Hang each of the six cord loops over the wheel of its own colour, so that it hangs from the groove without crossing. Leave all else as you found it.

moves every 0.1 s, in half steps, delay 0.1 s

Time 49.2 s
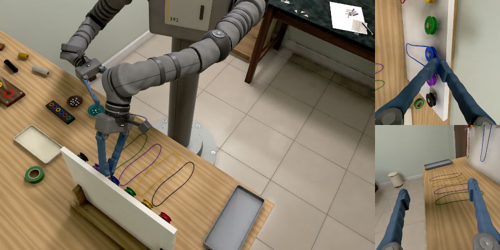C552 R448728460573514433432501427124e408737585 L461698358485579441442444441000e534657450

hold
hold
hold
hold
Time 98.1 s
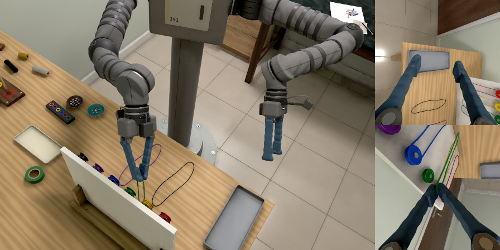C552 R485695354508576435569543558000e444682463 L583705384505574433442448438070e649659476

R486500478506496496500
R486500476506496496500
R486500476506496496500
R486502478504496496500
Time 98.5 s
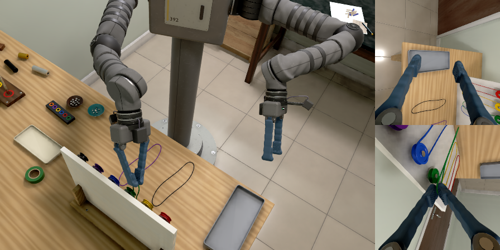C552 R482696350512578438569538561000e446677462 L583705384505574433442448438070e649659476

R486500482504496496500
R484500492504496496500
R488500500504498496500
R488504508504498498500
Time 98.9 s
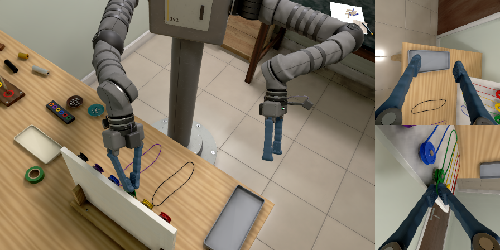C552 R480696347515579441568535564000e449671462 L583705384505574433442448438070e649659476

R486506510
R486508510502498498500
R486508510
R486506508
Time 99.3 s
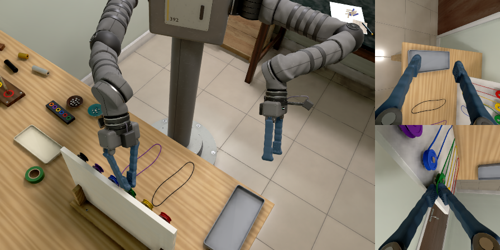C552 R477697349517580443568533566000e447673462 L583705384505574433442448438070e649659476

R488504508
hold
hold
hold
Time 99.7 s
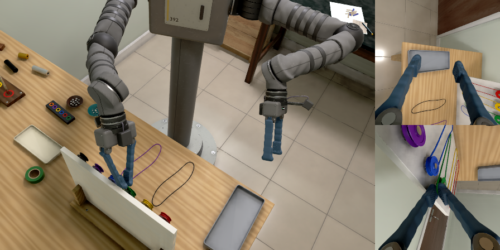C552 R475697350517580443568533566000e444675462 L583705384505574433442448438070e649659476

hold
R500500502
hold
hold
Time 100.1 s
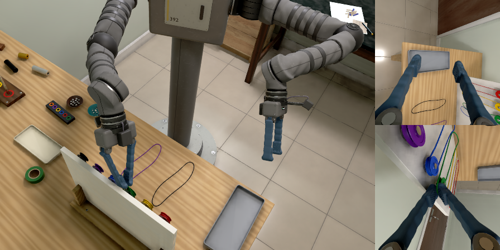C552 R475697350517580443568533566000e444675462 L583705384505574433442448438070e649659476

hold
hold
hold
hold
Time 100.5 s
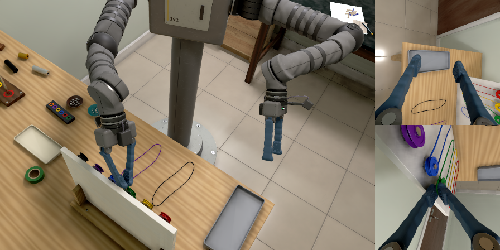C552 R475698350517580443568533566000e444676462 L583705384505574433442448438070e649659476

hold
hold
hold
hold
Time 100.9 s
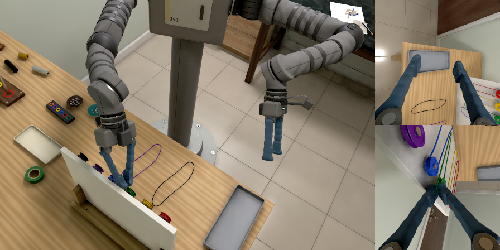C552 R475698350517580443568533566000e444676462 L583705384505574433442448438070e649659476

hold
hold
hold
hold
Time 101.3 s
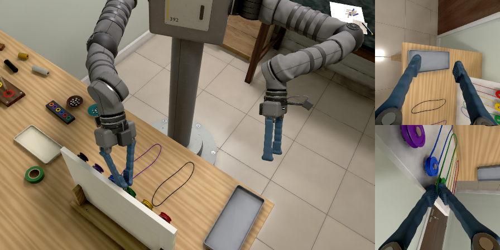C552 R475698350517580443568533566000e444676462 L583705384505574433442448438070e649659476

hold
hold
hold
hold
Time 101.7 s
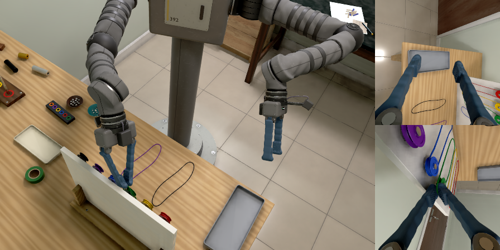C552 R475698350517580443568533566000e444676462 L583705384505574433442448438070e649659476

hold
hold
hold
hold
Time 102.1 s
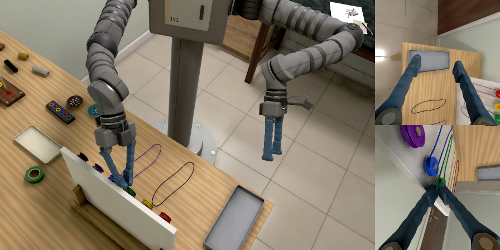C552 R475698350517580443568533566000e444676462 L583705384505574433442448438070e649659476

hold
hold
hold
hold
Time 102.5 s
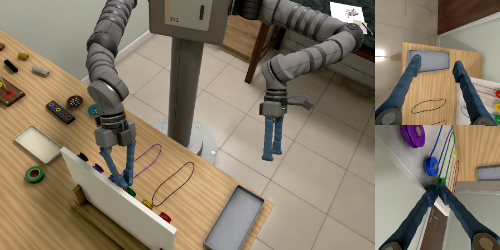C552 R475698350517580443568533566000e444676462 L583705384505574433442448438070e649659476

hold
hold
hold
hold
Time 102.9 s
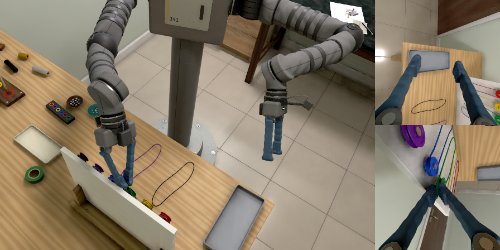C552 R475698350517580443568533566000e444676462 L583705384505574433442448438070e649659476

hold
hold
hold
hold
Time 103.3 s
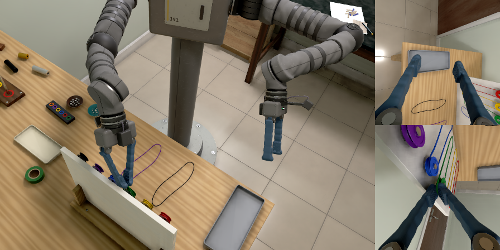C552 R475698350517580443568533566000e444676463 L583705384505574433442448438070e649659476

hold
hold
hold
hold
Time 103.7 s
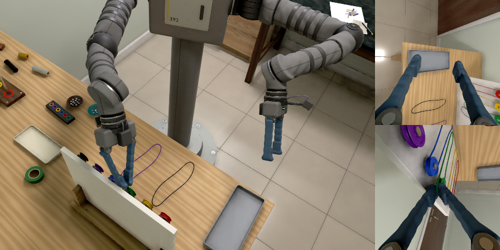C552 R475698350517580443568533566000e444676463 L583705384505574433442448438070e649659476

R500500500500500500510
R500500500500500500508
hold
hold
